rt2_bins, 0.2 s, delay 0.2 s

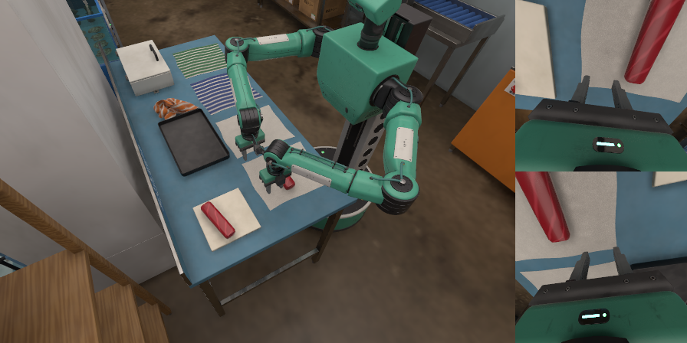R 586 26 67, -1 -1 -100, 100 1 -1, 46. L 580 217 66, -1 -1 -100, -100 0 1, 43. Base. Camera 908 715 967, -27 -53 -80, -88 47 -1

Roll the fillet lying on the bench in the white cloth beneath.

0 129 131 119 129 128 128 155 132 130 120 128 128 128 154 128 128 128
